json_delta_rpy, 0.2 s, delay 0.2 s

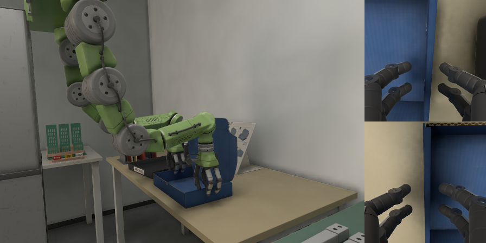R 485 -154 56, 1 0 -100, 1 100 0, 41, tips 18 -29 146, 18 28 146, -18 29 146, -18 -29 146. L 516 159 57, 0 0 -100, 1 100 0, 41, tips 18 29 146, 18 -29 146, -18 -29 146, -18 29 147. Base. Camera -42 -906 388, 49 87 -7, 87 -50 -4

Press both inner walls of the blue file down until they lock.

{"right": {"position": {"x": 0.4, "y": -0.1, "z": 6.7}}, "left": {"position": {"x": -0.3, "y": -0.4, "z": 6.7}}}
